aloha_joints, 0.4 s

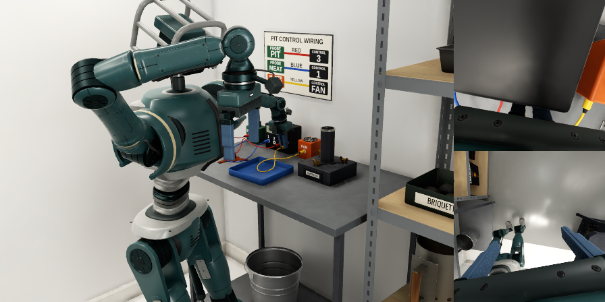R joints -14 132 37 95 -47 101 -152, 383 -326 441, 0 0 -100, 0 -100 0, 110. L joints 98 115 -120 50 102 -60 -1, 50 821 47, 9 17 -98, 91 -41 1, 12. Torso joints 478. Base. Camera 795 -1191 752, -44 84 -32, 89 45 -5
[1.718, 2.012, -2.086, 0.870, 1.788, -1.050, -0.013, 0.11, -0.240, 2.308, 0.638, 1.650, -0.821, 1.757, -2.656, 1.00, 0.478, 0.000, 0.000, 0.000]

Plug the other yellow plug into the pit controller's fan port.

[1.716, 2.010, -2.081, 0.870, 1.787, -1.053, -0.012, 0.29, -0.240, 2.308, 0.638, 1.650, -0.821, 1.757, -2.657, 1.00, 0.478, 0.000, 0.000, 0.000]
